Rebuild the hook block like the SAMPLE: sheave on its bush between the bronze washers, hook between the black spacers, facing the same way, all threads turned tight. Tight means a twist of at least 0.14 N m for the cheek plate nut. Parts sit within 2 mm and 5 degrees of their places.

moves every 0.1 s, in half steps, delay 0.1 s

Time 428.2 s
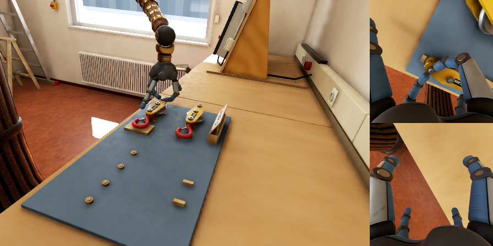C528 R392540249501600499502499400195t500390679i609500679m500609679r391500679e448472335 L481600493500600500585500448022t500521663i646500657m500479663r357500661e430482571

L497498500500522500500t500501500m500505500
L496500499500540500500t500501500m500505500
L496500499500530500500t500497498m500504497
Lt500490494i494500505m500511491r499500499
Lt500486491i493500506m500517486r503500503
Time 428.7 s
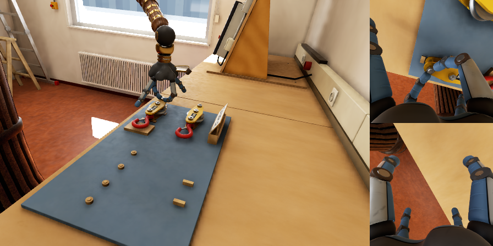C528 R392540249501600499502499400195t500390679i609500679m500609679r391500679e448472335 L481600493500600500573500431016t500519663i646500658m500484663r358500661e431480570

Lt500491494i492500506m501512491r508500506
Lt500495497i496500503m500507495r506500504
Lt500499499i502500499m500503498r499500499
Lt500501500i505500496m500499500r494500495
Lt500502500
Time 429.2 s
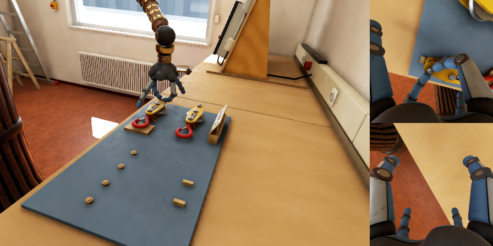C528 R392540249501600499502499400195t500390679i609500679m500609679r391500679e448472335 L481600493500600500573500431016t500518663i641500662m499483663r364500665e431481570

Lt500502500i502500498m500498500
Lt500503500i504500496m500497500
Lt500506500i507500493m500493500r498500499
L497498500t500504500i508500493m501494500r497500498
Li508500493r497500497
